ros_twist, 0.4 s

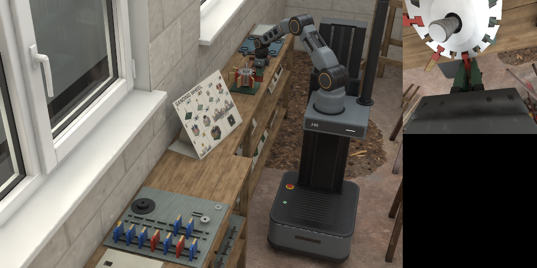R -259 -427 110, -1 -2 -100, -100 2 1, 9. Base. Camera 2491 142 1437, -81 -27 -53, -32 95 0

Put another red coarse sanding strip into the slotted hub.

twist: {linear: {x: 0.002, y: 0.000, z: -0.011}, angular: {x: 0.02, y: 0.00, z: 0.00}}
gripper: {position: 0.024}
cmd_vel: {linear: {x: 0.000, y: 0.000}, angular: {z: 0.000}}
